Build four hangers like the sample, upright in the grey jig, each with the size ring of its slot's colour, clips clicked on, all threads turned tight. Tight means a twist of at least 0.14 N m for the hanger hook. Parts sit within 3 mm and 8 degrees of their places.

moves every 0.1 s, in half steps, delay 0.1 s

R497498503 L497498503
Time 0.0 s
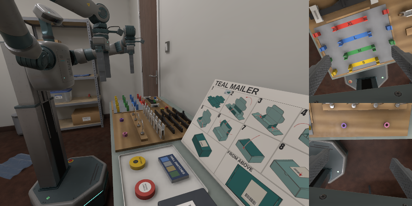C517 R443521424500600500514500401128e380431371 L460522519500600500514500401128e426473595

B500498500
B501492499
R498498500 L498498500 B502484498
B502475498
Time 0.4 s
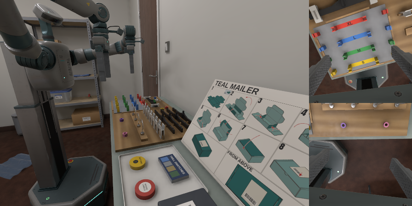C517 R443521423500600500514500401128e380431370 L460522518500600500514500401128e426473594

B503467497
B504459496
B505453495
B505447495
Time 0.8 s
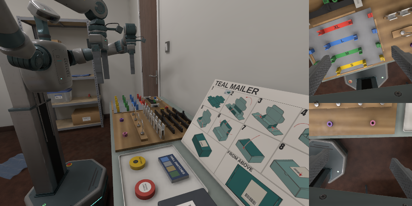C517 R446521407500600500513500401128e382431357 L463522502500600500513500401128e430473580

B505442495
B505438494
B506435493
B506432493
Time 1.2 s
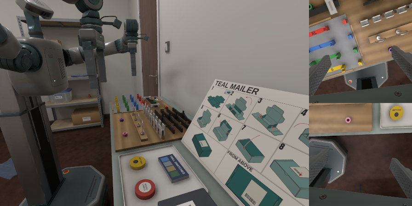C517 R450521381500600500511500401128e385431332 L469522475500600500511500401128e437473556

B506430494
B506430494
B507431493
B506433493
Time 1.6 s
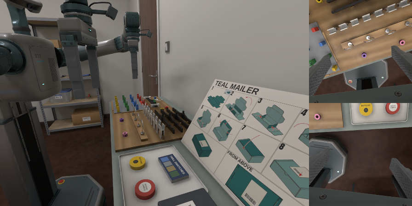C517 R454522349500600500510500400128e388431303 L475522444500600500510500400128e444473525

B506435493
B506439494
B506444495
B505449495
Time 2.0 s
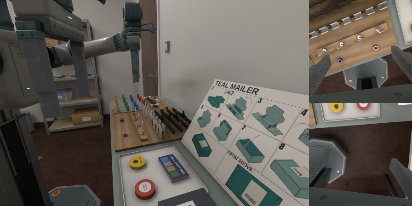C517 R457522321500600500508500400128e391431275 L480522415500600500508500400128e451473496

R497496505 B504455495
B503462496
B503470497
B502478498
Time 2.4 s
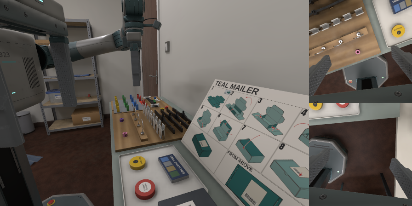C517 R459522301500600500506500400128e392431256 L483522395500600501506501400128e455473476

B501486499
hold
hold
hold
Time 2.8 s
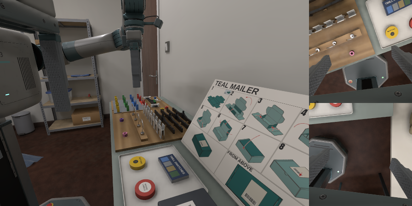C517 R459522296500600500506500400128e393430249 L484522390500600500506500400128e456473469

L503510514500488500460e497492505 B500499500
L511522522500474500460e494486518
L518532535500462500460e491492533
L520536543500456500460
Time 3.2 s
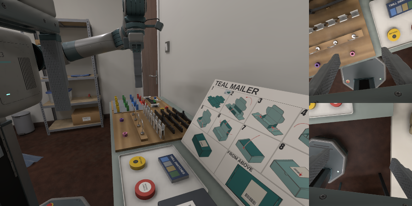C517 R459521296500600500506500400128e392431248 L485525392500600500515501401088e456472470

L520540551500454500460
L522540550500454500482
L521540547500454500500
L520540545500454498500
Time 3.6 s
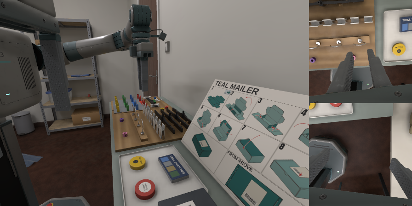C517 R459521297500600500506500400128e393431248 L489531400499600500540501408030e455473476

L520540545500454498500
L521540547500454498500
L521540547500454500500
L521542548500454500500
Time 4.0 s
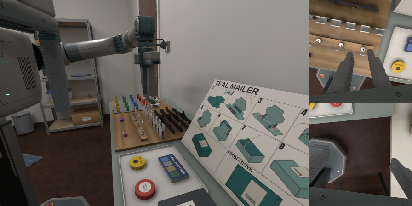C517 R459521296500600500506500400128e392431248 L493538407500600500563500422030e454477482

L521540547500454500500
L521540547500454500500
L521540547500452500500
L521540547500454498500
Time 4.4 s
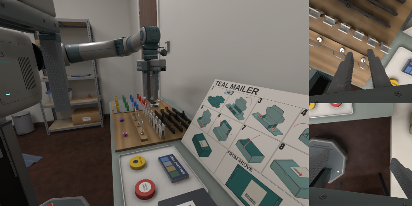C517 R459521296500600500506500400128e392431248 L497546415499600500581501442030e453481487

L521540547500454498500
L521540547500454498500
L521540547500454500500
L521540547500454500500
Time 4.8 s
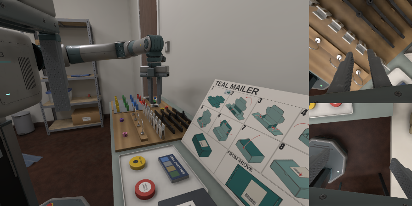C517 R459521296500600500506500400128e392431248 L500553422500600500594500466030e451485491

L521538547500454500500
L521540547500452498500
L521540547500452498500
L521540547500454498500
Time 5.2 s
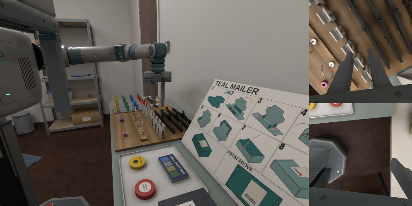C517 R459521296500600500506500400128e392431248 L504560430500600500600500493030e450489495

L521540547500454500500
L520538545500456500500
L519534539500462500500
L513526532500470500500
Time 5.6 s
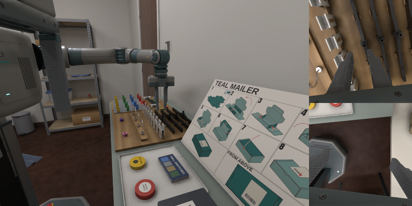C517 R459521296500600500506500400128e392431248 L508566437500600500598500519030e449493498

L506516519500480500500
hold
hold
L498498502
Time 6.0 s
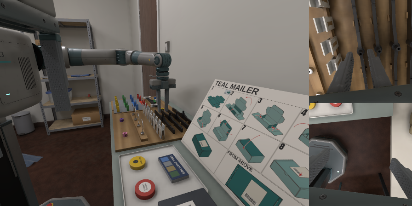C517 R459521296500600500506500400128e392431248 L510569440499600500595501530030e448495499

hold
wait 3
L494496501
hold
hold
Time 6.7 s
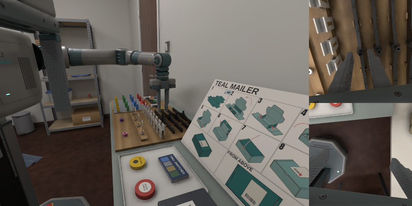C517 R459521296500600500506500400128e392431248 L510569440500600500595500530030e448495499

hold
L498498502
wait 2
L500520500
L500540498500500498500
L500556498
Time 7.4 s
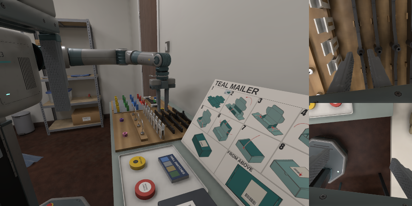C517 R459521296500600500506500400128e392431248 L510569440500600500595500530030e448495499

L500552500
L498540500
L498526500
L498514500
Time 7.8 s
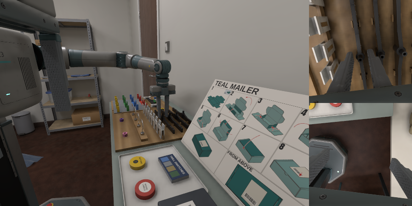C517 R459521296500600500506500400128e392431248 L510578440500600500595500530030e448500498

L498506502
hold
hold
L498498502500500500470
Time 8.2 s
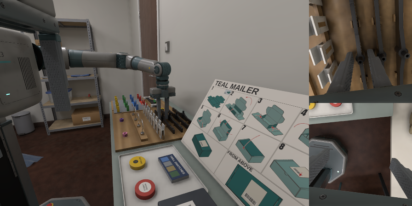C517 R459521296500600500506500400128e392431248 L510580440500600500595500530030e448501498

hold
hold
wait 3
L498478500
L497452503
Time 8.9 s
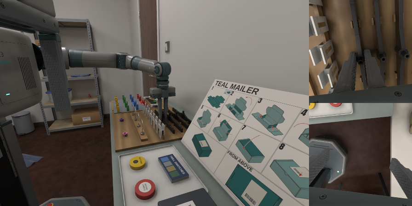C517 R459521296500600500506500400128e392431248 L510580440500600500595500530018e448501498

L493418506
L483396514
L462390531
L439400555502500500500
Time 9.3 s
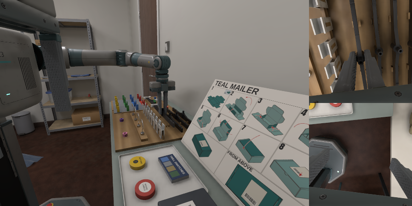C517 R459521296500600500506500400128e392431248 L509570441501600500595500530018e447496500

L415426577502500502500
L402452590
L393476596
L389490599
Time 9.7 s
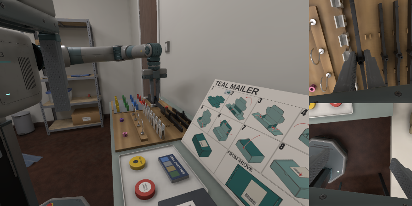C517 R459521296500600500506500400128e392431248 L498556451501600501595499530018e439489513

L389496599503500503500
L389498599
L389498599
L388498602
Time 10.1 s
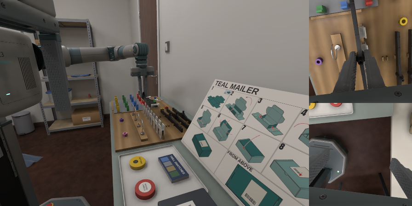C517 R459521297500600500506500400128e392431248 L480555467501600502595499530018e423489530

L388498602e378500577
L389498599502500502500
L389498597
L389498597503500503500
